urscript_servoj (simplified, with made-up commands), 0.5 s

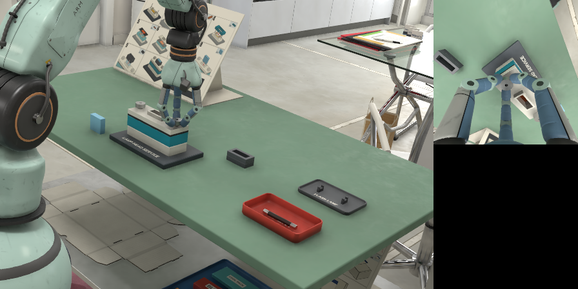R joints -15 24 100 -4 46 -95, 466 128 80, 0 0 -100, -37 93 0, 18, tips 0 -15 146, 14 8 146, -16 10 146. Torso joints 230. Base. Camera -503 -867 629, 68 61 -40, 70 -71 10
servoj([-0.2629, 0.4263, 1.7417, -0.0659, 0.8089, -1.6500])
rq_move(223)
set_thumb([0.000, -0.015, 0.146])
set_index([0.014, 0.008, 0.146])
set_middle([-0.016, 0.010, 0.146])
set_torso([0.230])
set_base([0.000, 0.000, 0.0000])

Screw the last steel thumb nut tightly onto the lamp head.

servoj([-0.2683, 0.4296, 1.7400, -0.0705, 0.8076, -0.4549])
rq_move(249)
set_thumb([-0.001, -0.007, 0.142])
set_index([0.002, 0.003, 0.140])
set_middle([-0.003, 0.003, 0.139])
set_base([0.000, 0.000, 0.0001])
